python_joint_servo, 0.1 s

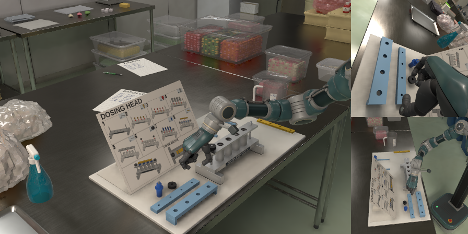R joints 29 38 -35 102 49 -66 -2, 544 -119 106, 0 1 -100, 79 61 0, 28, tips 16 17 107, 16 76 107, 6 44 75, -10 40 66, -21 39 60. Torso joints 775. Base. Camera 343 966 861, 22 -87 -45, -97 -24 -1
arm.servo_j([0.499, 0.669, -0.610, 1.789, 0.855, -1.153, -0.031])
arm.gripper.move(0.028)
arm.move_thumb(0.016, 0.017, 0.107)
arm.move_index(0.016, 0.076, 0.107)
arm.move_middle(0.006, 0.044, 0.075)
arm.move_ring(-0.010, 0.040, 0.066)
arm.move_little(-0.021, 0.039, 0.060)
torso.move(0.775)
base.move(0.000, 0.000, 0.000)

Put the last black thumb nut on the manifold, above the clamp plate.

arm.servo_j([0.571, 0.647, -0.644, 1.644, 1.026, -1.120, -0.301])
arm.move_thumb(0.016, 0.017, 0.106)
arm.move_index(0.016, 0.077, 0.107)
